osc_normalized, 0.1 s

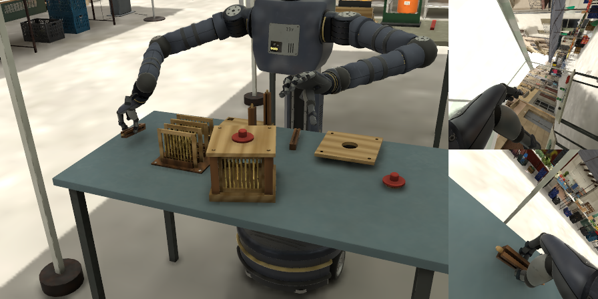R 522 -458 57, -9 2 -100, 10 -99 -3, 19, tips 14 28 125, 25 61 127, 6 63 125, -10 41 58, -21 40 53. L 712 300 333, 90 20 -40, -44 52 -73, 96, tips 15 12 123, 21 -106 124, 4 -106 125, -13 -107 122, -28 -104 102. Base. Camera 1791 718 783, -77 -46 -44, -49 87 -5

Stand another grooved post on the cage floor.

[-0.008, 0.048, 0.034, 0.037, -0.101, 0.001, 0.91, 0.000, 0.000, 0.000, 0.000, 0.000, 0.000, 0.000, 0.000, 0.000, 0.000, 0.000, 0.000, -0.001, 0.007, -0.006, 0.000, 0.000, 0.000, 0.000, 0.000, 0.000, -1.00, 0.000, 0.000, 0.000, 0.000, 0.000, 0.000, 0.000, 0.000, 0.000, 0.000, 0.000, 0.000, 0.000, 0.000, 0.000, 0.000, 0.000, 0.000]
